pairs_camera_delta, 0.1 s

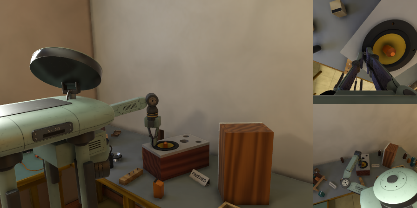R -16 216 1508, 4 98 21, 96 3 -28, 7. Base. Camera 701, -3 -98 -21

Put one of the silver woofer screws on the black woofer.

position x=-2 y=+2 z=+3 rotation rx=+0.7 ry=+26.7 rz=+6.3 grip=-7 | base forward=+0 left=+0 turn_left=+0.0
